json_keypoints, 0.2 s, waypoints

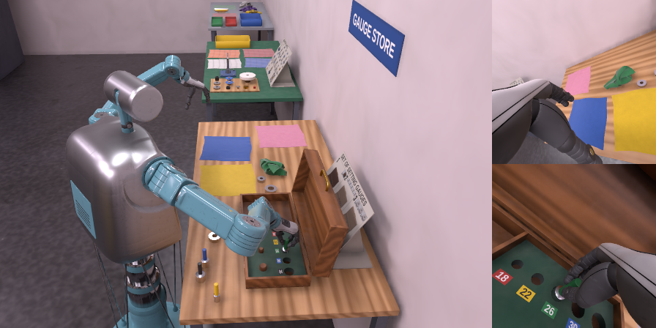R 419 -407 74, 6 9 -99, 80 -61 0, 5, tips 16 36 124, 23 55 124, 4 57 125. L 507 276 383, 0 0 -100, -100 0 0, 96, tips 15 12 123, 21 -106 124, 4 -106 125. Base. Camera -432 -1177 1143, 55 65 -53, 77 -64 0
{"right": {"points": [411.4, -417.8, 193.4, 409.3, -399.6, 74.2, 428.9, -414.5, 74.1], "thumb": [15.6, 36.1, 123.9], "index": [22.8, 54.7, 124.4], "middle": [3.6, 56.6, 125.2]}, "left": {"points": [507.0, 276.4, 502.8, 449.0, 276.3, 382.8, 565.0, 276.4, 382.8], "thumb": [15.2, 12.0, 123.1], "index": [21.2, -105.6, 124.2], "middle": [4.1, -106.2, 125.3]}, "base": [0.0, 0.0, 0.000]}

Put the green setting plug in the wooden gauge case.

{"right": {"points": [412.2, -416.9, 193.0, 407.1, -397.4, 73.7, 432.1, -416.1, 73.6], "thumb": [15.5, 33.1, 124.1], "index": [23.0, 58.7, 124.6], "middle": [3.8, 60.3, 125.6]}, "left": {"points": [507.2, 276.2, 502.7, 449.1, 276.1, 382.7, 565.1, 276.2, 382.7]}, "base": [-0.1, -0.4, 0.001]}
